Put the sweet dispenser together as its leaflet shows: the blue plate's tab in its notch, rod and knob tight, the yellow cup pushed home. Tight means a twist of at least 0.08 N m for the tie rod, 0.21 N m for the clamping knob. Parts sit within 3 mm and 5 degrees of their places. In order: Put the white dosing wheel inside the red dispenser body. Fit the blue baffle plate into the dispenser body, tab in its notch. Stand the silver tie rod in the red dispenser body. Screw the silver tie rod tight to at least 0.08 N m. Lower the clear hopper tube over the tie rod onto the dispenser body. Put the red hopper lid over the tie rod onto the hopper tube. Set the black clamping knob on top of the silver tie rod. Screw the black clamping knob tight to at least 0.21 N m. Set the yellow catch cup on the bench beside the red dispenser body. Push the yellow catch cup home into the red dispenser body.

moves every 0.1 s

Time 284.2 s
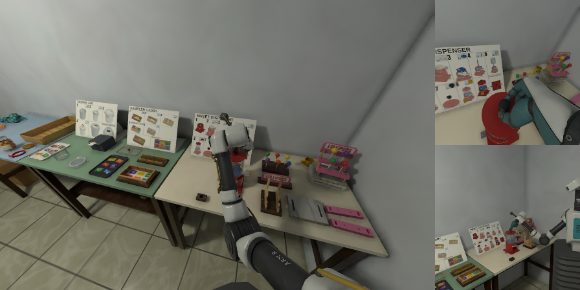C536 R524602391472588538582501558014t516526624i516566625m506545563r490541557l478542551e520611297

R495499497501554500500t501523493i502479493
R495499498497548499500i503478493
R496499499495542499500
R498499499496528500500t502521493i503479493
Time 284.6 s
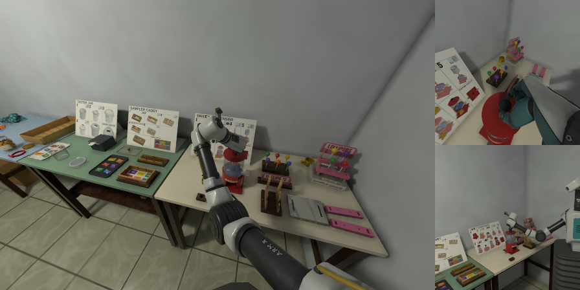C536 R524602391505589545599500489014t515526624i515566625m506545562r490543556l478542551e509600303

hold
R500499498t502520494i503480494
hold
hold
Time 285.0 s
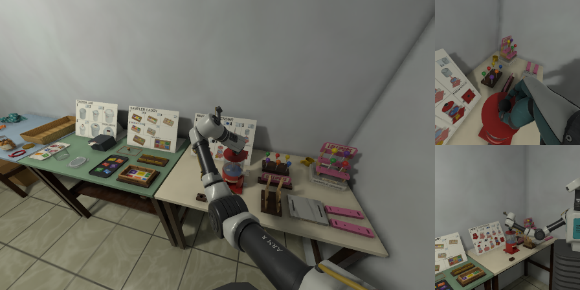C536 R524602391507589544599501483014t515526624i515566625m506545562r490543556l478542551e509596305

R501498498502488500500t501511497i502490497
R502498498504475500500t500501500i500500499
R503499498504460500500t500498500i500502500
R505499499503450500500t499496500i500504500
